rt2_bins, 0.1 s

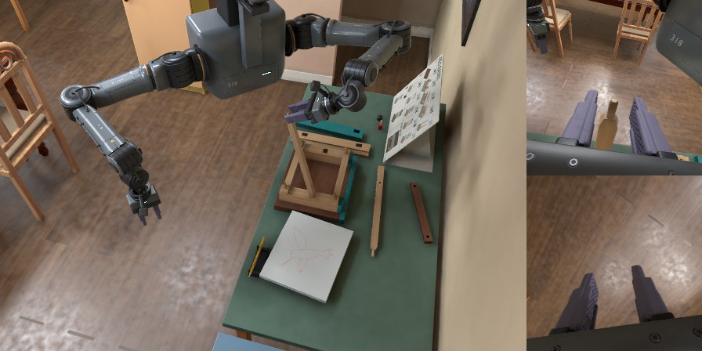R 334 -501 172, 5 3 -100, 2 -100 -3, 42. L 374 14 462, -59 -64 -49, -74 68 1, 40. Base. Camera 1362 -541 1464, -60 27 -75, 44 90 -2

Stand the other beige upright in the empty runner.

0 128 128 128 128 128 128 142 134 135 130 133 131 130 147 128 128 128
